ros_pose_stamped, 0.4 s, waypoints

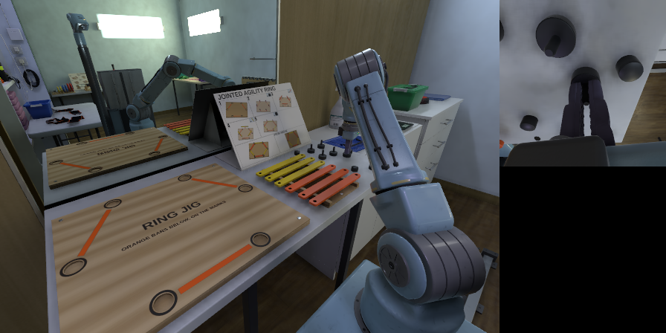R 452 -448 30, 0 0 -100, 18 -98 0, 6. Base. Camera 25 400 399, 70 -56 -44, -63 -77 -3
pose: {position: {x: 0.4515, y: -0.4475, z: 0.0300}, orientation: {x: -0.996, y: -0.093, z: -0.001, w: 0.002}}
gripper: {position: 0.0062}
base: {forward: 0.0000, left: 0.0000, turn_left: 0.000}

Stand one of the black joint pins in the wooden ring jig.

pose: {position: {x: 0.4490, y: -0.4342, z: 0.0630}, orientation: {x: -0.996, y: -0.093, z: -0.001, w: 0.001}}
gripper: {position: 0.0002}
base: {forward: 0.0000, left: -0.0001, turn_left: 0.000}
